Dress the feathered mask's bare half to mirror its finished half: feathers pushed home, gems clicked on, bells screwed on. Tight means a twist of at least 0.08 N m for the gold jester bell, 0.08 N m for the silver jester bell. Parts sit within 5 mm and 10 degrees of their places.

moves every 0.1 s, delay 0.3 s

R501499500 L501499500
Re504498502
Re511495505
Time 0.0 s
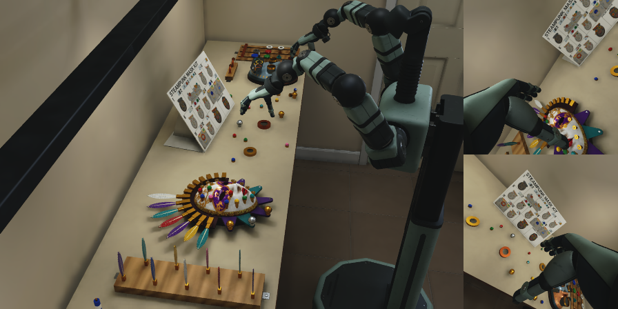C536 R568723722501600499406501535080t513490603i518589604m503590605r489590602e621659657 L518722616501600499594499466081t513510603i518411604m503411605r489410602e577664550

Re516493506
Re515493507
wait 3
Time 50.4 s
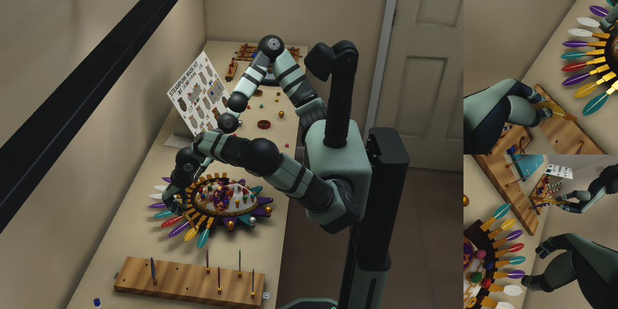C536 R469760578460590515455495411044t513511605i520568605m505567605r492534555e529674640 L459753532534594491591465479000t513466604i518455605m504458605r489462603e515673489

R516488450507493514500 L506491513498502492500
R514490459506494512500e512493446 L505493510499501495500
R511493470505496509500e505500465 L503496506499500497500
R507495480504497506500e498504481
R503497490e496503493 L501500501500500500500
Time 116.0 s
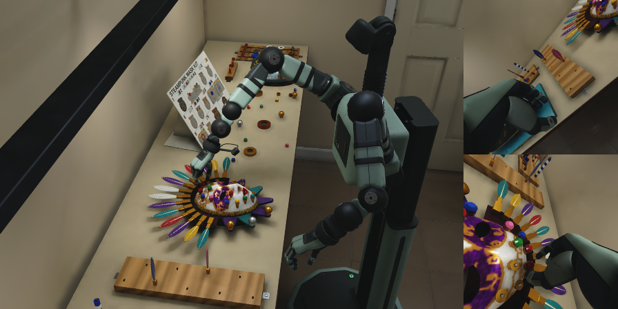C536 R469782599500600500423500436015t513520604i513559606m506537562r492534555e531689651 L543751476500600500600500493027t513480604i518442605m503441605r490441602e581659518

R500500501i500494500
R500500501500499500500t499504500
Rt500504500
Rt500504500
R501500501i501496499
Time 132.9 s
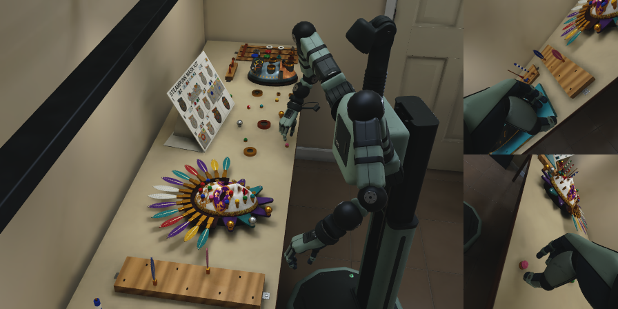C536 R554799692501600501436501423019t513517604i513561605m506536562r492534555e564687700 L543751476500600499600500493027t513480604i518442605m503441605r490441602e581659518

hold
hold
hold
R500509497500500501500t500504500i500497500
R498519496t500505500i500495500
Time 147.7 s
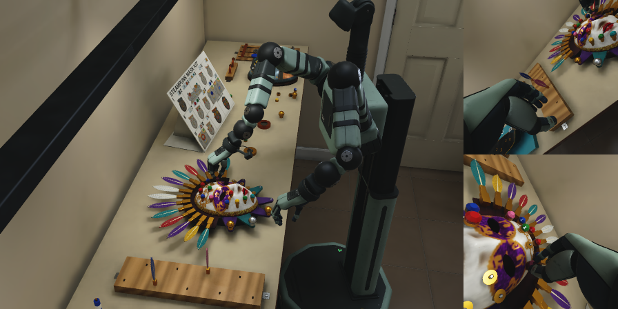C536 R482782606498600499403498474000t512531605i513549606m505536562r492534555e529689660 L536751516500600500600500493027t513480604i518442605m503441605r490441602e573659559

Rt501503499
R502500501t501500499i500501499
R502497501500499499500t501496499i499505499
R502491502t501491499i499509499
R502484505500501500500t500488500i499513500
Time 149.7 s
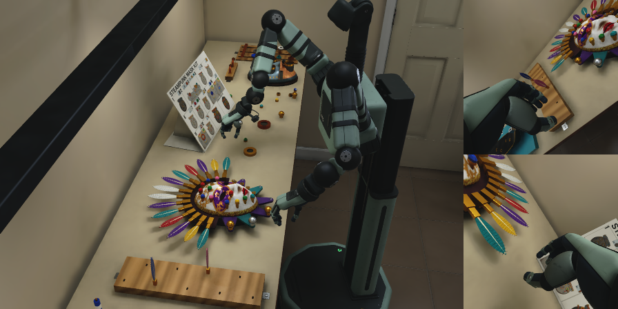C536 R494780669500600500400500498019t513517604i513562605m505536562r492534555e536677708 L536751516500600500600500493027t513480604i518442605m503441605r490441602e573659558

R514505563501507499500e548525555
R514505560500507500500
R512504547500505500500
R509504535501504500500e521494504
R507502531501504500500e504468482
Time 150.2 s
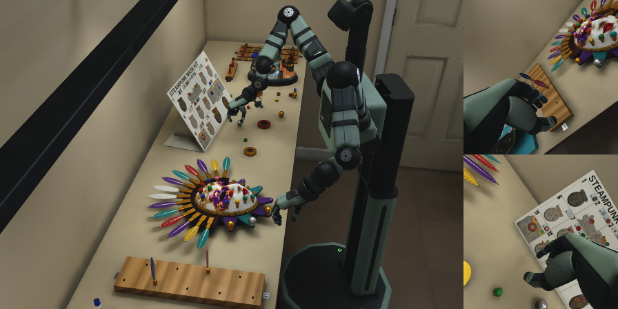C536 R500783703500600500400500510019t513517604i513562605m505536562r492534555e556686740 L536751517500600500600500493027t513480604i518442605m503441605r490441602e573659558

R507501534501504500500e499465476
R510502544500505500500e500473480
R514503556500506500500e497481483
R515504563500507500500e491488486
R515505564500507500500e483496489
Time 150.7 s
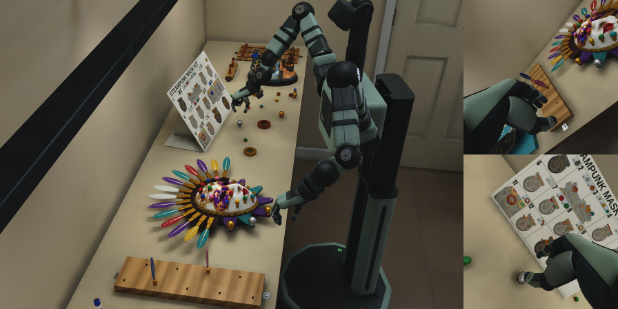C536 R504785724501600500402501518019t513517604i513562605m505536562r492534555e568682743 L536751517500600500600500493027t513480604i518442605m503441605r490441602e573659559

R514504563500506500500e477503492
R512504561501506500500e473510496
R506504561501506500500e471519501
R497503560500506501500e481525510
R483503557500505501500
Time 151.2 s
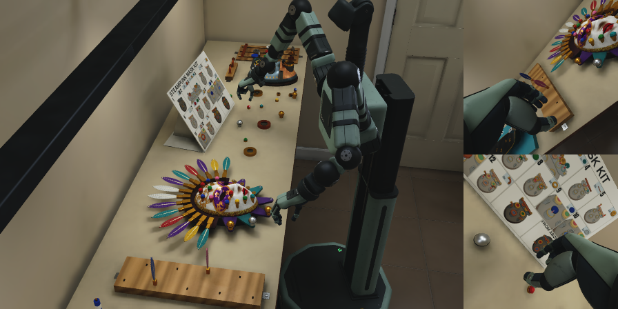C536 R510787757501600500404501530019t513517604i513562605m505536562r492534555e562677736 L536751517500600499600500493027t513480604i518442605m503441605r490441602e573659559

R472503552500504500500
R466502544500504500500e496533518
R467504535e496534516
R476511523501502501500e494533512
R486518513e494530508
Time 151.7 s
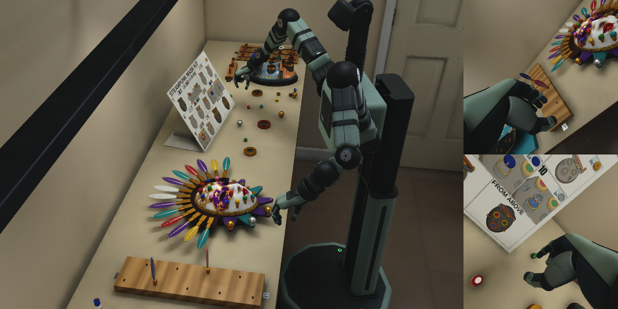C536 R504790787501600499408502538019t513517604i513562605m505536562r492534555e553690741 L536751517500600499600500493027t513480604i518442605m503441605r490441602e573659559

R495520506e496524506
R499517502e498517504
R501509499
hold
hold
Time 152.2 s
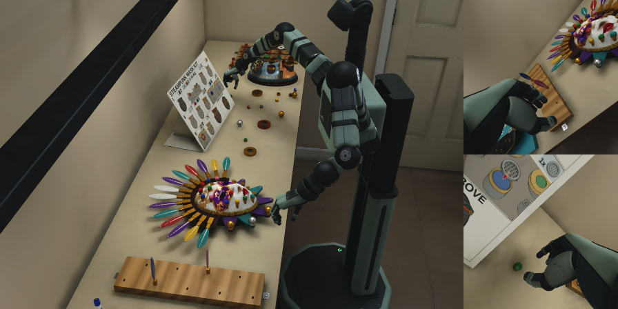C536 R492797799501600499409502541019t513517604i513562605m505536562r492534555e551706747 L536751517500600499600500493027t513480604i518442605m503441605r490441602e573659559

hold
R501499499
hold
R500504498t500504500i500497500
R498513496501500501500t500505500i500495500
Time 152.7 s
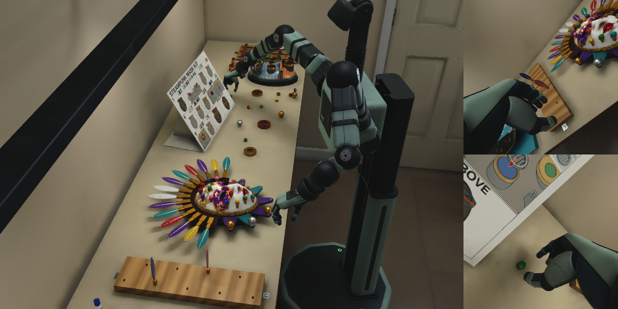C536 R492800799501600500409501541019t513517604i513562605m505536562r492534555e550708748 L536751517500600499600500493027t513480604i518442605m503441605r490441602e573659558

R498517496
R500516497t500504500i500495500
R501510499t500503500i500495500
R501504499t500503500i500495500
Rt500503500i500495500
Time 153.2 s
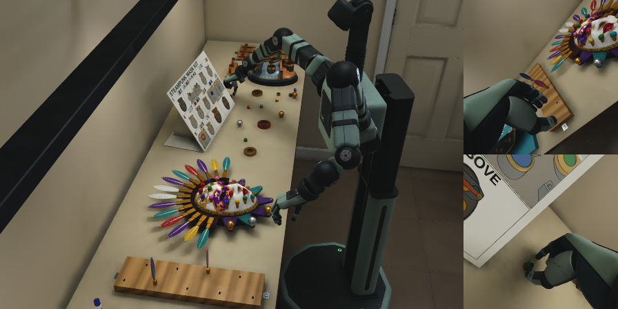C536 R491806798500600500409500541013t513522604i513558605m505536562r492534555e549712748 L536751517500600499600500493027t513480604i518442605m503441605r490441602e573659558

Rt500503500i500495500
Rt499503500i500495500
Rt499500500i500498500
Rt500505499i501495498m500500499r500500499
Rt501507498i501493497m500500497r500500497
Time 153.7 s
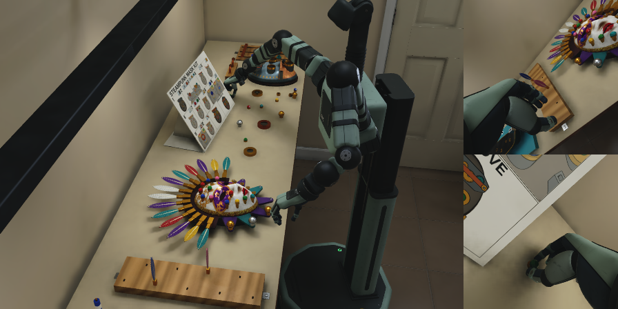C536 R491808798500600500409500541006t513525604i513552606m505536562r492534555e549714748 L536751517500600499600500493027t513480604i518442605m503441605r490441602e573659558

R501498500t501509498i501492498
R501496499
R501490499i501493498m500500497r500500498
R501481498t501508498r500500498
R508476493r500500498
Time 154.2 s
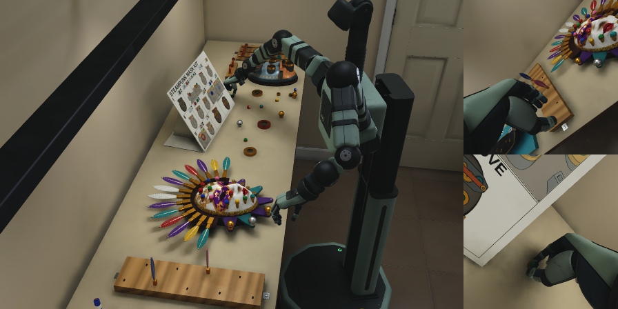C536 R491808798500600500409500541005t512525604i513550605m505536559r492534553e549714748 L536751517500600499600500493027t513480604i518442605m503441605r490441602e573659558

R519475484500499500500m501500497r500500498
R533480474500498500500
R543489465500497500500
R544495458500496500500m500501499r500501499
R538496452499495500500
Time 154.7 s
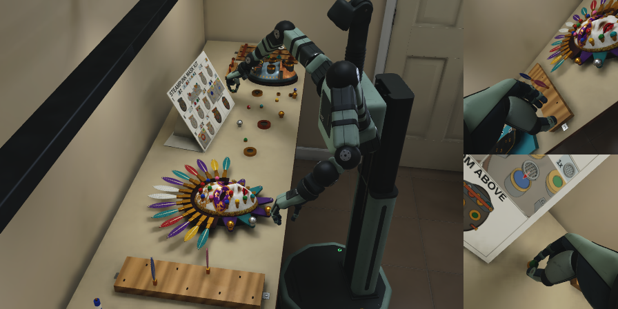C536 R496798794500600501409500540005t512526604i513550605m505537556r492534550e551703747 L536751517500600499600500493027t513480604i518442605m503441605r490441602e573659558

R524495446499494500500
R509494441500492500500
R497493439500491499500
R490493439499491499500e491483479
R487493439499491500500
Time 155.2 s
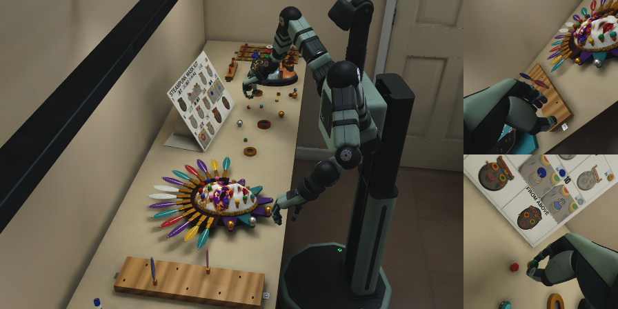C536 R515795770499600501405499532005t512526604i513550605m506538554r492535549e555686740 L536751517500600499600500493027t513480604i518442605m503441605r490441602e573659558

R486492440500490500500
R486492440500490500500
R485493440499491500500
R485492441499491500500
R486492441499490500500
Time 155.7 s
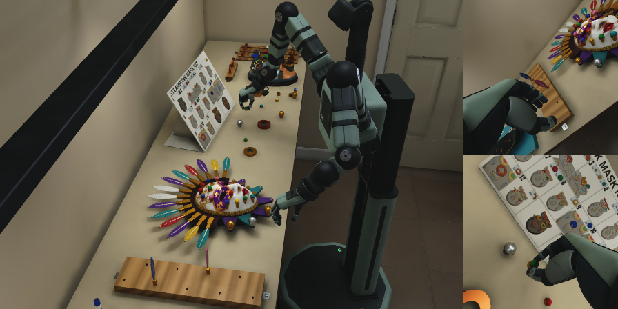C536 R509791737500600501401500515005t512526604i513550605m506538554r492535549e550677728 L536751517500600499600500493027t513480604i518442605m503441605r490441602e573659559

R486492440500490500500
R486492440500491500500
R486492440499491500500
R485492440499491500500
R486492441500490500500
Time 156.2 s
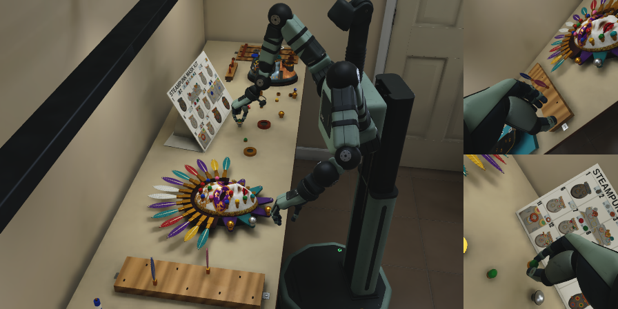C536 R502787705500600501400500497005t512526604i513550605m506538554r492535549e542672708 L536751517500600499600500493027t513480604i518442605m503441605r490441602e573659559

R486492441500490500500
R486492441499491500500
R486492441499491501500t502508498r500501499
R486492442500490501500e506502472
R486492442500490500500e501503487
